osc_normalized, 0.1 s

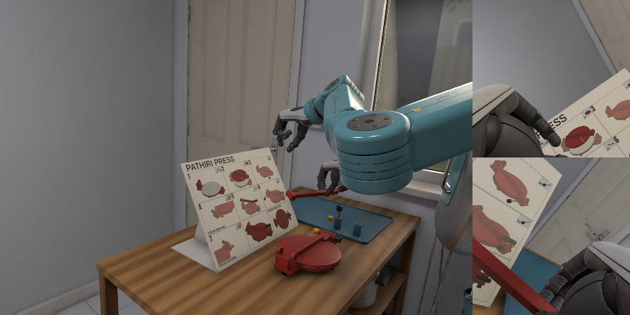R 468 -97 152, 23 -7 -97, 84 -49 24, 10, tips 15 34 124, 21 59 125, 4 60 126. L 506 142 328, 34 -25 -91, -92 10 -37, 5, tips 15 -33 124, 16 -62 126, 6 -44 74. Base. Camera 125 905 466, 57 -80 -21, -81 -59 4

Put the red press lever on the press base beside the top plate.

[-0.032, 0.134, -0.036, -0.012, -0.016, 0.087, 1.00, 0.000, 0.000, 0.000, 0.000, 0.000, 0.000, 0.000, 0.000, 0.000, 0.031, 0.062, 0.063, 0.040, -0.078, -0.060, 0.90, 0.000, 0.000, 0.000, 0.000, 0.000, 0.000, 0.000, 0.000, 0.000, 0.000, 0.000, 0.000]
